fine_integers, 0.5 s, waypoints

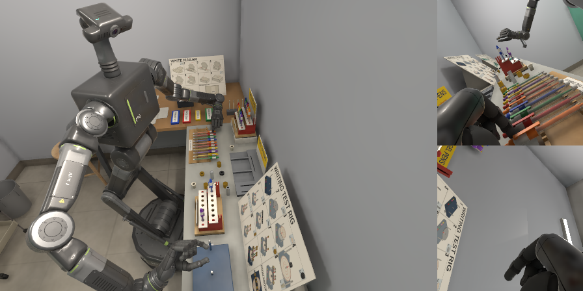R 457 -430 235, 97 21 16, -26 87 42, 9, tips 15 30 124, 16 64 125, 6 44 74, -10 41 66, -21 39 60. L 240 397 25, -2 -55 -84, -28 81 -52, 3, tips 15 -33 125, 16 -58 126, 6 -44 73, -10 -40 65, -22 -39 59. Base. Camera 599 -689 928, -21 71 -67, 97 25 -4
45723,-42953,23515,1625,14197,5361,941,1517,2966,12443,1563,6437,12532,628,4377,7384,-979,4050,6567,-2099,3873,5980,24012,39663,2464,4026,-28932,8587,320,1470,-3286,12471,1573,-5831,12552,630,-4379,7338,-951,-4040,6526,-2153,-3880,5898,0,0,0

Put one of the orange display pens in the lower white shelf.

45719,-42941,23523,1606,14216,5356,956,1487,2966,12446,1509,6458,12517,608,4394,7348,-984,4057,6552,-2075,3864,5987,23863,39584,3806,3333,-29214,7375,110,1477,-3435,12434,1576,-5741,12522,629,-4365,7310,-951,-4039,6412,-2139,-3880,5887,-15,-6,-1
